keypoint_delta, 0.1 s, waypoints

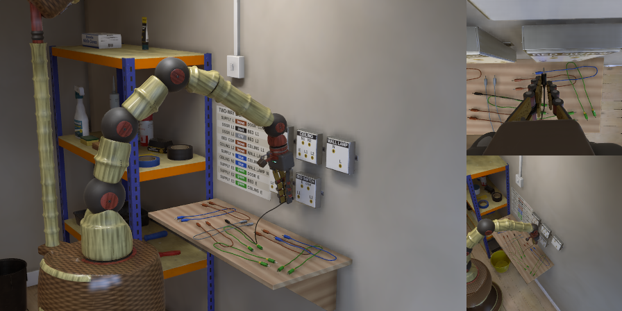R 189 683 2139, 17 98 12, 59 -1 -81, 10. Base. Camera 854, 0 24 97, 100 0 0

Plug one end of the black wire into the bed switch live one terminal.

R507500505505500491493500507 B501499500
